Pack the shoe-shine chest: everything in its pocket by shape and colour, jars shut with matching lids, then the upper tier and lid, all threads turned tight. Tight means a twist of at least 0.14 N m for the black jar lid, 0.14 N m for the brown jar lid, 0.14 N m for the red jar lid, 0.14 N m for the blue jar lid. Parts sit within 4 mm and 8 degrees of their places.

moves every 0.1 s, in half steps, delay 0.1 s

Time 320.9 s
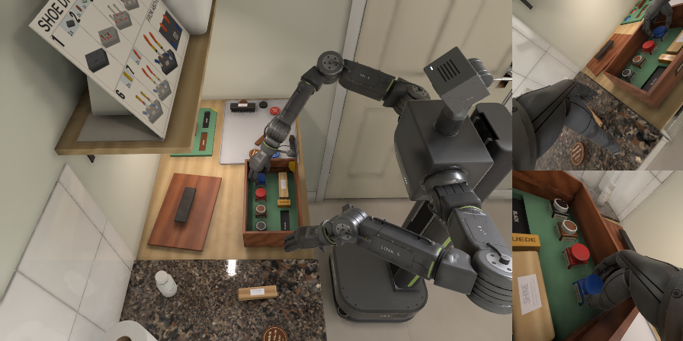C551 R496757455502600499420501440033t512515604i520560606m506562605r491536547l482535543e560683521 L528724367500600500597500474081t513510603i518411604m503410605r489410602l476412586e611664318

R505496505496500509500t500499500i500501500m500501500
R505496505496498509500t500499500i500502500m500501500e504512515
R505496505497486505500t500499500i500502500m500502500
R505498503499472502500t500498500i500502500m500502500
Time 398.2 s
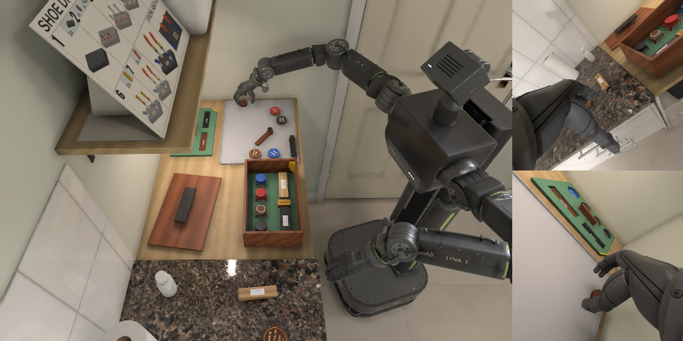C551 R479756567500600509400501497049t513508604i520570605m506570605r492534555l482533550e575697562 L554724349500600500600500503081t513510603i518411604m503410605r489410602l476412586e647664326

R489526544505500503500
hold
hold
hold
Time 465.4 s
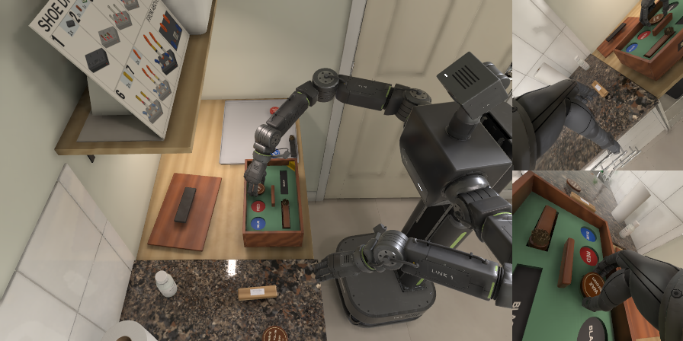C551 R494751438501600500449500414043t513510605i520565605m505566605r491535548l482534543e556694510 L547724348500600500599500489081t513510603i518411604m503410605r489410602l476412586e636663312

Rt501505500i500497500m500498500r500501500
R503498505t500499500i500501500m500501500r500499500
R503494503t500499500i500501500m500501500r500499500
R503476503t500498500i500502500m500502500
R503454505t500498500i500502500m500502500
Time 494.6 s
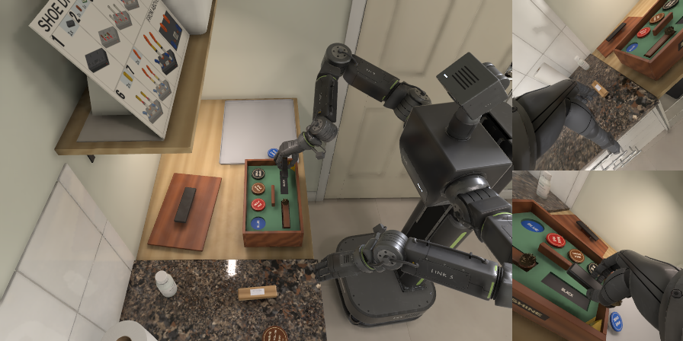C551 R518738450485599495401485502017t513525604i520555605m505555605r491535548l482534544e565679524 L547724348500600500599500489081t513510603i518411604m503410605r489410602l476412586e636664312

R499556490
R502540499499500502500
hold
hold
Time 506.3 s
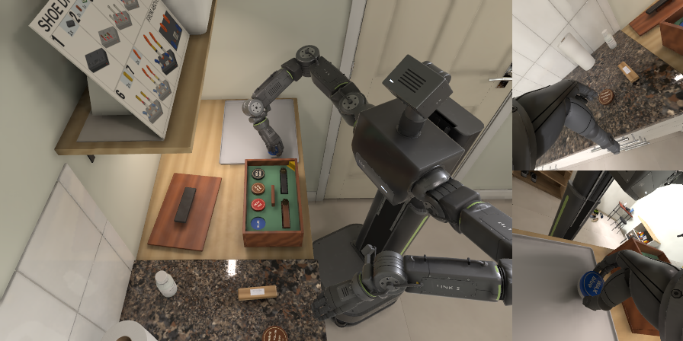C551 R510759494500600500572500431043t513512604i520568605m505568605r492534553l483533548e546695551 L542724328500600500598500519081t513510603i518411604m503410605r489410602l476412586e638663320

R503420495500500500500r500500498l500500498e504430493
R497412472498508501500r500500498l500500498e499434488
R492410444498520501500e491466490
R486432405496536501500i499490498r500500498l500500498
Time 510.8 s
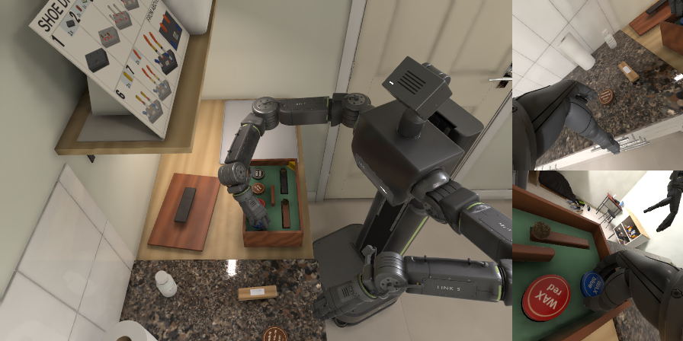C551 R494751404499600498571499429043t512512605i520567605m505567605r491536547l482535543e503706488 L542724327500600500598500519081t513510603i518411604m503410605r489410602l476412586e638664320

R501502502502500499500
hold
hold
hold
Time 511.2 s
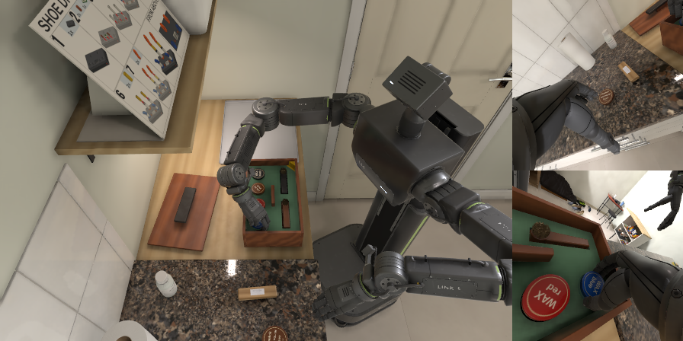C551 R494751404500600500571500429043t512512605i520567605m505567605r491536547l482535543e503706487 L543724327500600500598500519081t513510603i518411604m503410605r489410602l476412586e638664320

Rt501510499i499495500m500496499
R499500502t499500500i500500501m500500501
Rt500499500i500501500m500501500
R499494504t500498500i500501500m500501500e501492502
R499474504500504500500t500498500i500502500m500502500e499470504
R495450505500508500500t500499500i500501500m500501500e497452505
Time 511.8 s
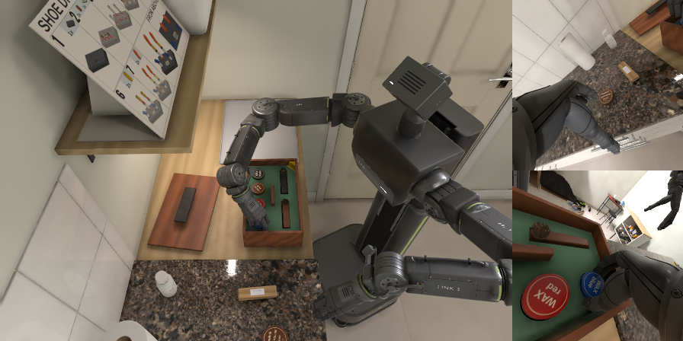C551 R493751404500600500571500429047t512510605i520569606m505569606r491536547l482535543e503706487 L543724327500600500598500519081t513510603i518411604m503410605r489410602l476412586e638663320

R487444507500516500500t500496500i500504500m500504500r500500501l500500501
R478450512498526501500i500503500l500499503
R465466515498540501500t501497500r500498505
R454480520500552500500t501499500r500499503l501498505
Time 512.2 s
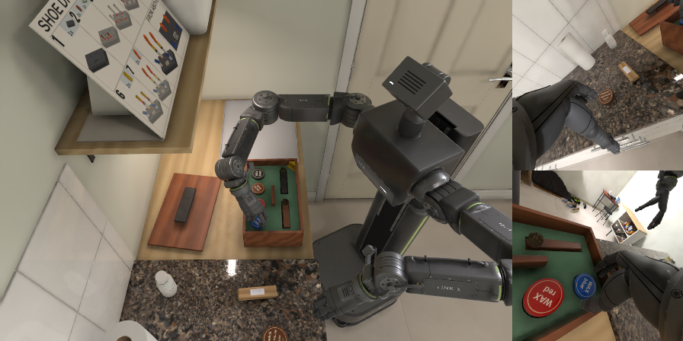C551 R491743405500600500565500424053t512507605i520572606m505572606r491536548l481535544e502699489 L543724327500600500598500519081t513510603i518411604m503410605r489410602l476412586e638664320

R452490521500554500500r501498504l500499502
R456496520500550500500r500499503
R456498520498550501500l500500501e506486531
R450500521498554501500r500500503l501500503
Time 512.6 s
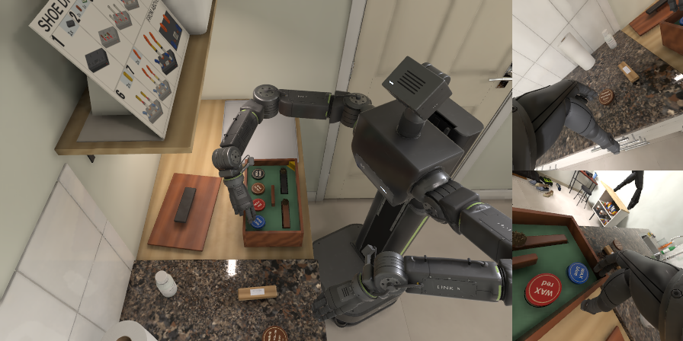C551 R484741407500600500540500408055t513506605i520573606m505573606r492533553l481533547e503697495 L542724327500600500598500519081t513510603i518411604m503410605r489410602l476412586e638664320

R440504524500566500500r500500502l501500501
R431508528500578500500l500500501
R423514530500584500500l500500501
R419516531498588501500
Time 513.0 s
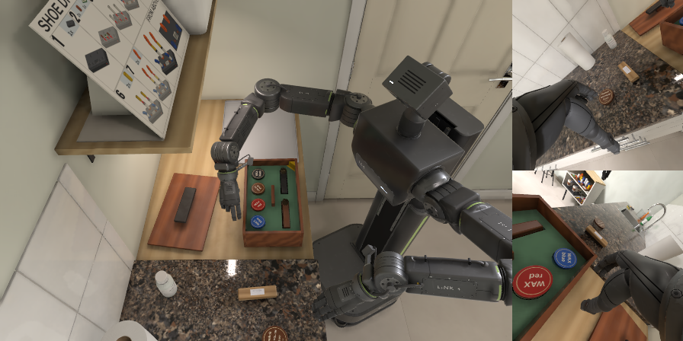C551 R474742411500600500505500400055t513506605i520573606m505573606r492533555l482533549e504695500 L543724327500600500598500519081t513510603i518411604m503410605r489410602l476412586e638663320

R419516531498588501500e504476509
R419516531498590501500e502476499
R419516531501588502500
R419516531501588502500
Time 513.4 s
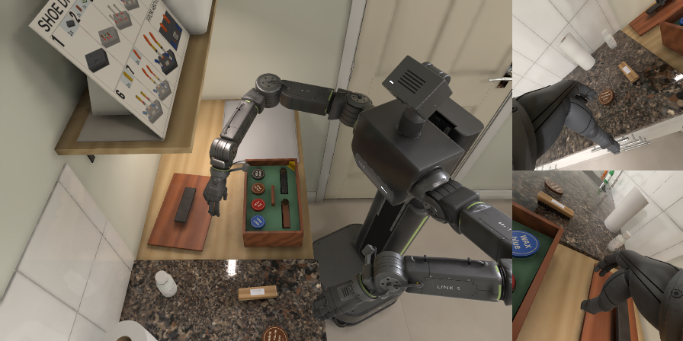C551 R460745416501600499456500410055t513506605i520573606m505573606r492533555l482533550e505692503 L542724327500600500598500519081t513510603i518411604m503410605r489410602l476412586e638663320

R419516531501590502500
R419516531501590502500
R419516531501590502500
R419518531501590502500e489500435
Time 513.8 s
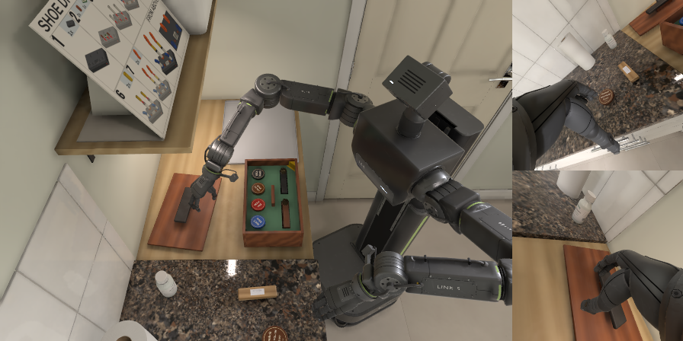C551 R447748421501600499417500444055t513506605i520573606m505573606r492533555l482533550e504690499 L542724327500600500598500519081t513510603i518411604m503410605r489410602l476412586e638663320

R421518531502588501500
R425520530502586501500
R438528524502570501500
R455534518501552502500
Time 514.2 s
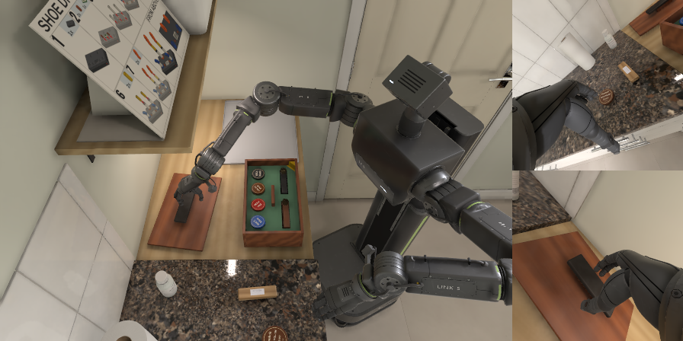C551 R433751426501600499400501491055t513506605i520573606m505573606r492533555l482533550e503691488 L542724327500600500598500519081t513510603i518411604m503410605r489410602l476412586e638663320

R476528510501530502500
R491516506
hold
hold
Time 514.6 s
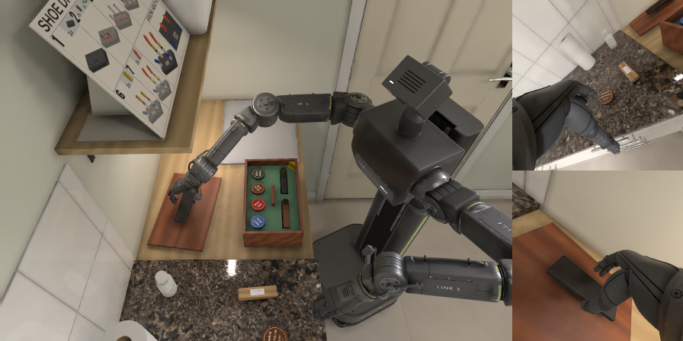C551 R427755428500600499401500514055t513506605i520573606m505573606r492533555l482533550e502695480 L542724327500600500598500519081t513510603i518411604m503410605r489410602l476412586e638663320

hold
hold
R502518501502500499500
R502536501
R502548501
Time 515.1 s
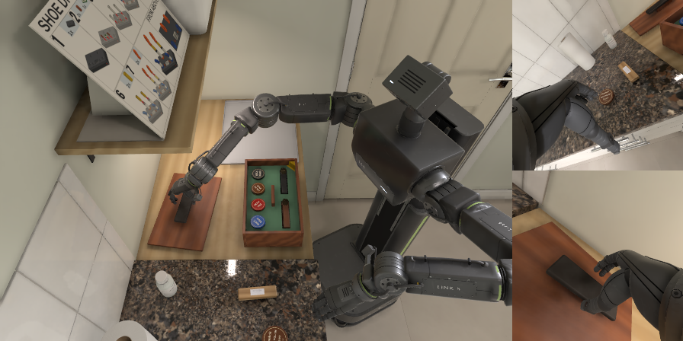C551 R427756428500600500401500515055t513506605i520573606m505573606r492533555l482533550e502695479 L542724327500600500598500519081t513510603i518411604m503410605r489410602l476412586e638663320

R502546501t500502500i499499500m500497500
R501532502t500508500i499493500m500491500
R502520501t500511500i500490500m500488500
Rt500511500i500489500m500487500
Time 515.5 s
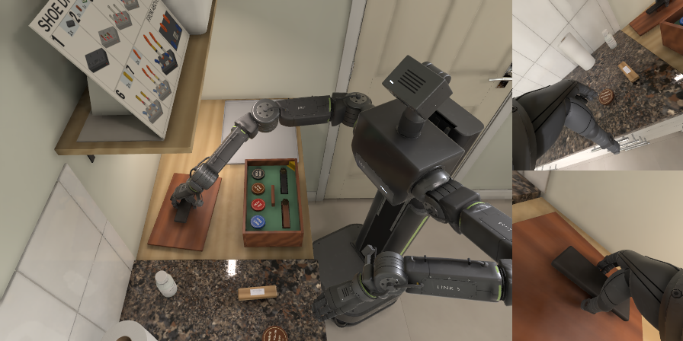C551 R427764428500600500401500515050t513508605i520571606m505570606r492533555l482533550e502700478 L542724327500600500598500519081t513510603i518411604m503410605r489410602l476412586e638663320

Rt500510500i500488500m500487500
Rt500501500i500486500m500489500
Rt500504499i500498499m500499499r500501500
Rt501512497i499496498m500500498r500500498l500500498
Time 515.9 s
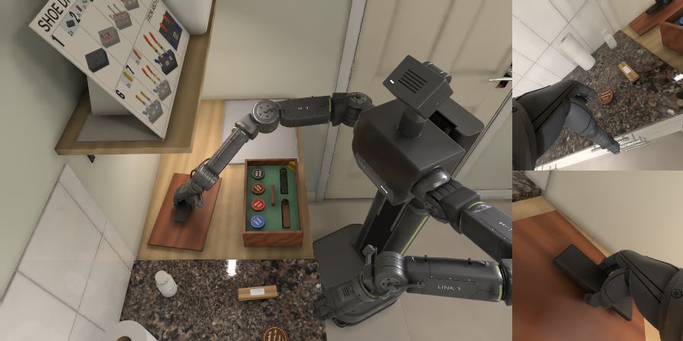C551 R427764428500600500401500515028t513516605i520559606m505555606r492533555l482533550e502700477 L543724327500600500598500519081t513510603i518411604m503410605r489410602l476412586e638663320

Rt502521494i499495497m500497496l501500498
Rt502519495r500500497
Rt501518496i499490498m500492498l501501498
Rt501516496r500500498
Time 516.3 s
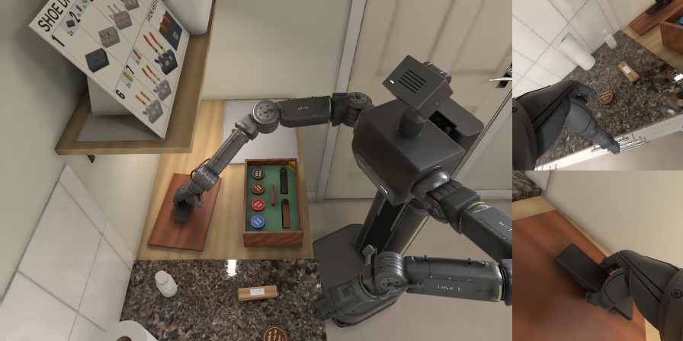C551 R427765428500600500401500515024t513521603i520559604m505556604r492533553l482533548e502700477 L543724327500600500598500519081t513510603i518411604m503410605r489410602l476412586e638663320

Rr500500498l500500498
Rm499492497r500500498l500500498
R503496503
R503480503r500500498l500500498
R501458502
R501424502e501458502
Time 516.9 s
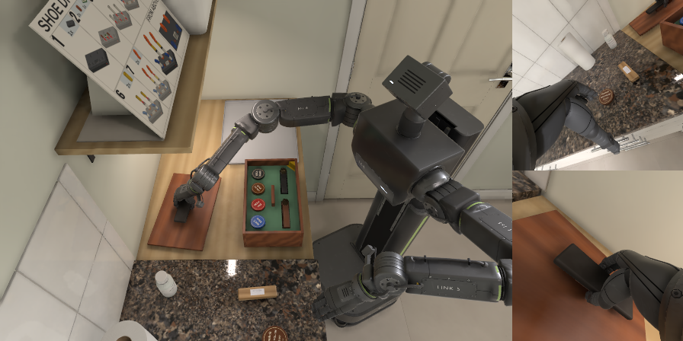C551 R427764428500600501401500515024t513520604i520558605m505555605r492533550l482534545e502700478 L542724327500600500598500519081t513510603i518411604m503410605r489410602l476412586e638663320

R503394503t501516496r500501498l500501499
R505372503
R504368501
R504386501
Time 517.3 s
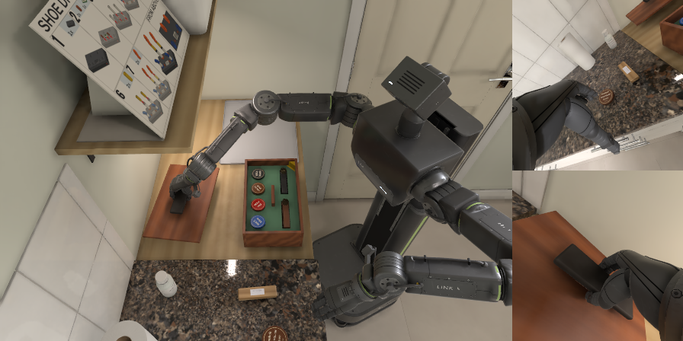C551 R427748428500600500401500515024t513520604i520558605m505555605r492534548l482535543e502692480 L542724327500600500598500519081t513510603i518411604m503410605r489410602l476412586e638664320

R502412501
R502446501r500501499l500501499
R502470501
hold
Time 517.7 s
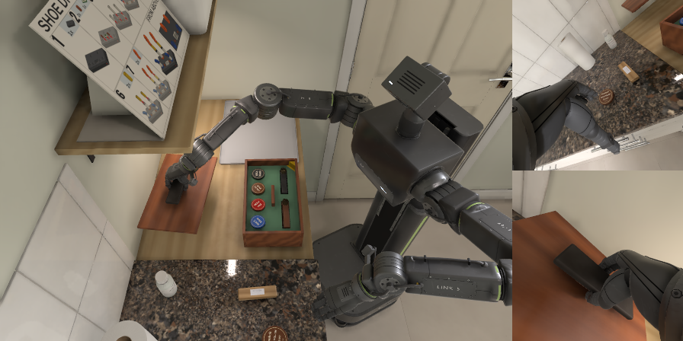C551 R427734428500600500401500515024t513520604i520558605m505555605r492535547l482535543e503686480 L542724327500600500598500519081t513510603i518411604m503410605r489410602l476412586e638663320

hold
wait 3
R505496503
hold
hold
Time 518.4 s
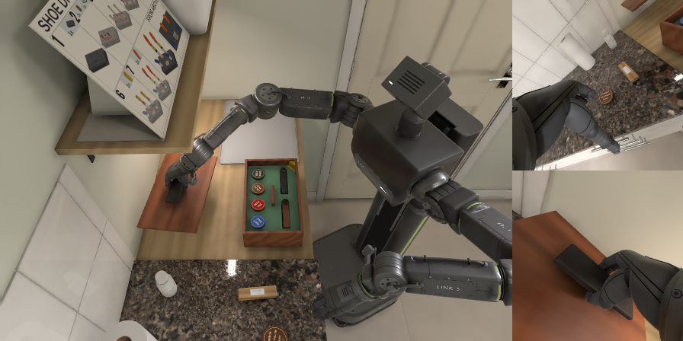C551 R427734428500600500401500515024t513520604i520558605m505555605r492535547l482536542e503685480 L542724327500600500598500519081t513510603i518411604m503410605r489410602l476412586e638663320

R504494501m500491496r499501500
R504494501
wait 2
B498501496
B493502483
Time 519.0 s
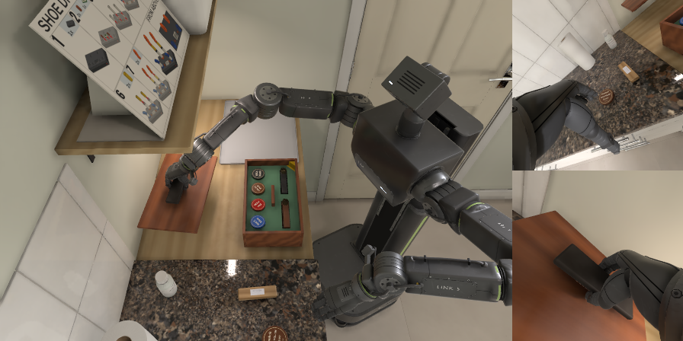C551 R427734428500600500401500515024t513520604i520558605m505555604r491536547l482536542e503685481 L542724327500600500598500519081t513510603i518411604m503410605r489410602l476412586e638663320

B485504465
B478506449
B474508440
B473508436
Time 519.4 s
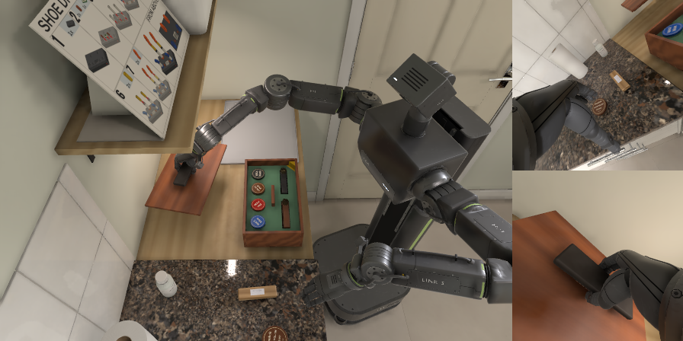C551 R434734451500600500403500526023t513520604i520558605m505555604r491536547l481536542e513685492 L537724338501600500600500508081t513510603i518411604m503410605r489410602l476412586e633664319

B474508439
B478507447
B484505462
B491502479
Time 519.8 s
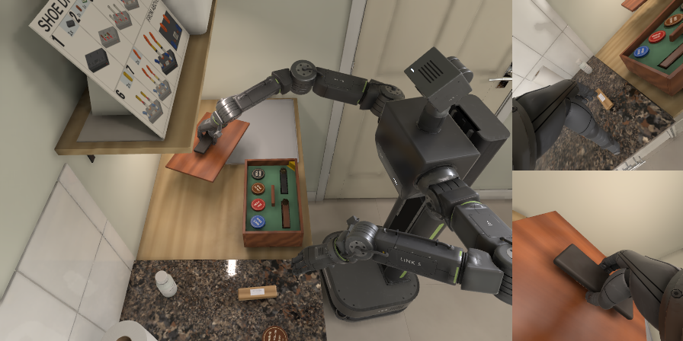C551 R449734484500600500409500542023t513520604i520558605m505555604r491536547l481536542e535685511 L532723354500600500600500491081t513510603i518411604m503410605r489410602l476412586e622663320

hold
hold
hold
hold
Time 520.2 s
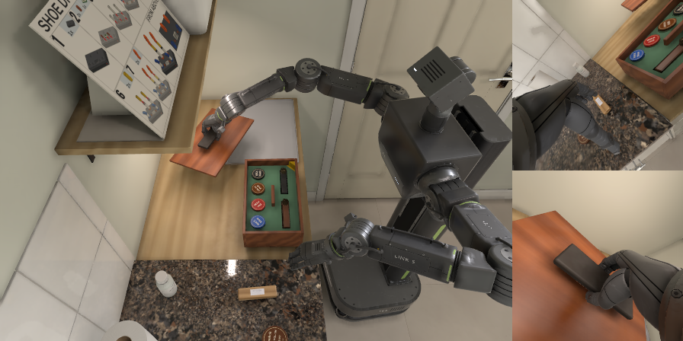C551 R451734487500600500410500544023t513520604i520558605m505555604r491536547l481536542e540686514 L530724356501600500599499488081t513510603i518411604m503410605r489410602l476412586e620663321

hold
hold
hold
hold
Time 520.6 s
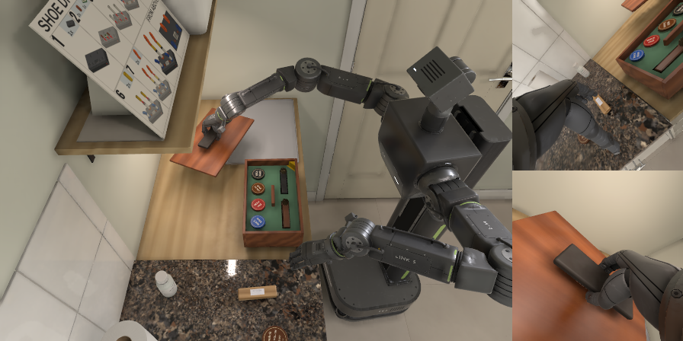C551 R451734488500600500410500544023t513520604i520558605m505555604r491536547l481536542e540685514 L531724356500600500599500488081t513510603i518411604m503410605r489410602l476412586e620664320

R504492499
R516476490500498500500
R530460474500494500500
R560458443498488499500
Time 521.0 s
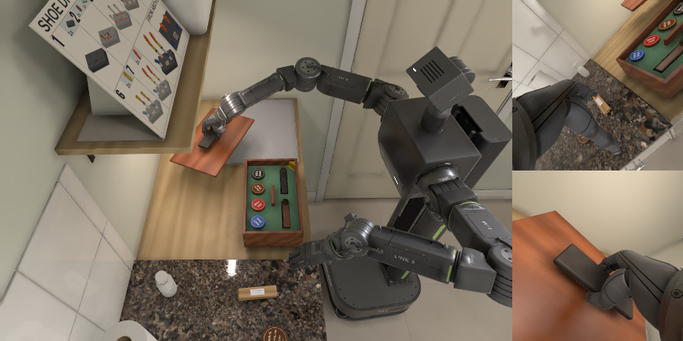C551 R452733487500600500410500543023t513520604i520558605m505555604r491536547l481536542e540685515 L530724356500600500599500488081t513510603i518411604m503410605r489410602l476412586e620663320

R587466413498480499500e514458515
R608478389497476497500e518446508
R618488381497474497500e517438495
R623492377497474495500e512448484
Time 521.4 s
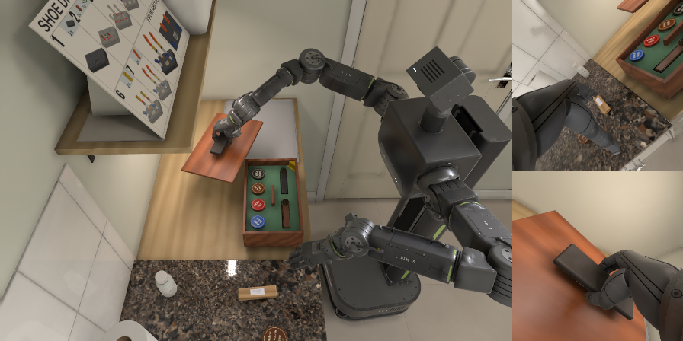C551 R465728472501600499406501533023t513520604i520558605m505555604r491536547l481536542e543679518 L531724356500600500599500488081t513510603i518411604m503410605r489410602l476412586e620664320

R623494377495474495500e509456477
R623494377495474495500t501515497m500490495e507454463
R621494378495474495500e506454453
R622494380495474495500e502462446
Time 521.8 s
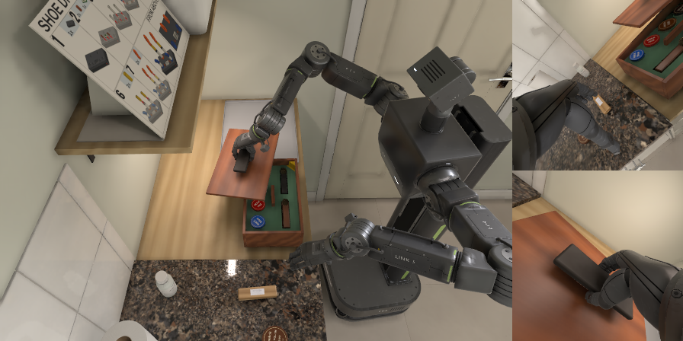C551 R485727451502600497402503519024t513520604i520558605m506554604r491536547l481536542e545670515 L531724356500600500599500488081t513510603i518411604m503410605r489410602l476412586e620663320

R618496383495474495500e500474442
R602502399497476495500e497486447
R579510422497482497500e494496454
R550524454e491508467
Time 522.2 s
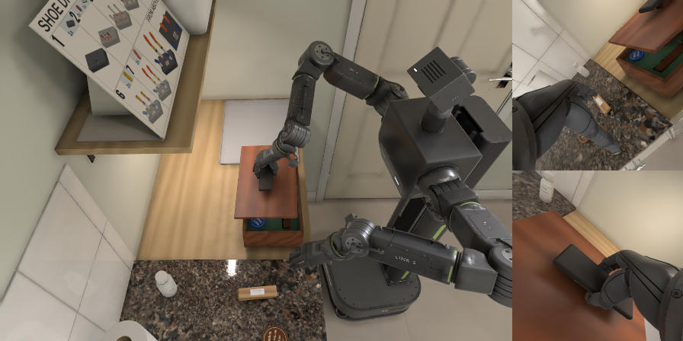C551 R503728432505600496400505505023t513520604i520558605m506554604r491536547l481536542e545664506 L531724356500600500599500488081t513510603i518411604m503410605r489410602l476412586e620663321

R526534479498494499500e489516480
R511528495e492514492
Re495508495
hold
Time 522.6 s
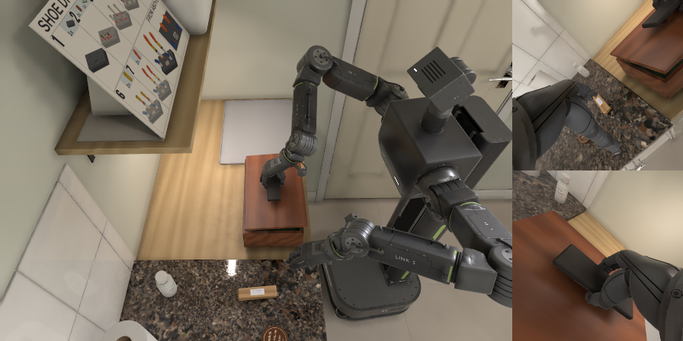C551 R507733428506600495400506501023t513520604i520558605m506554604r491536547l481536542e544666502 L531724356500600500599500488081t513510603i518411604m503410605r489410602l476412586e620663321

hold
hold
hold
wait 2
R499494504
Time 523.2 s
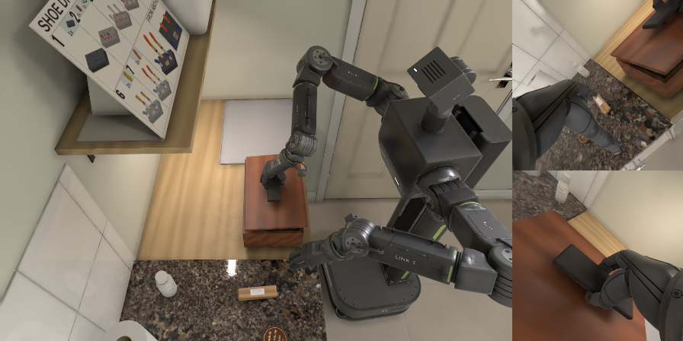C551 R507733428506600495400506501023t513520604i520558605m506554604r491536547l481536542e543666502 L531724356500600500599500488081t513510603i518411604m503410605r489410602l476412586e620663320

hold
hold
hold
hold
R503504503500502500500
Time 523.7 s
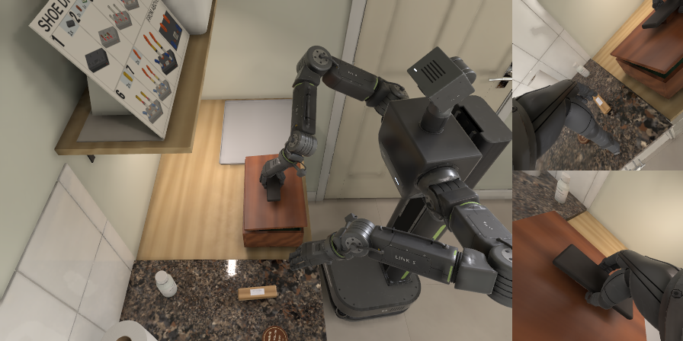C551 R507733428506600495400506501023t513520604i520558605m506554604r491536547l481536542e543666502 L531724356500600500599500488081t513510603i518411604m503410605r489410602l476412586e620663320

R503514503
R503518505498502501500
R502514506
R496508509
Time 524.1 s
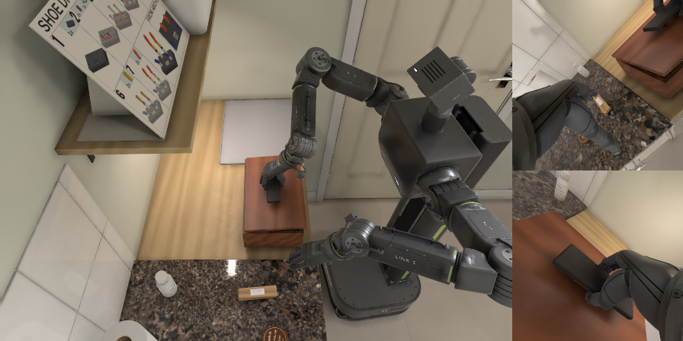C551 R507736428506600495400506502023t513520604i520558605m506554604r491536547l481536542e543667502 L531724356500600500599500488081t513510603i518411604m503410605r489410602l476412586e620663320

R493502512
R489498515
R489498515
R493500512503500503500
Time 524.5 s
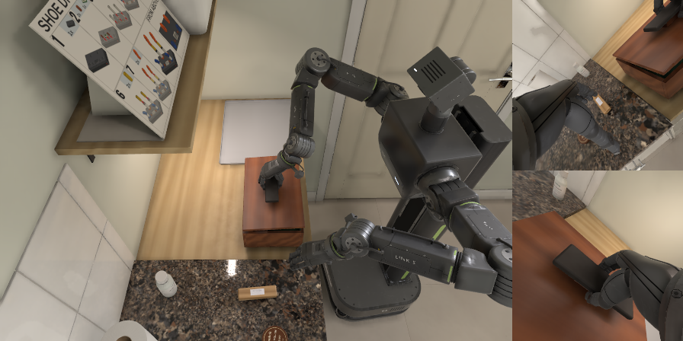C551 R506737430506600494400506502023t513520604i520558605m506554604r491536547l481536542e542668503 L531724356500600500599500488081t513510603i518411604m503410605r489410602l476412586e620663320

R498504507503500505500t502516496i499492498
R503510503504500509500
R505512503505500511500
R506514500507500511500
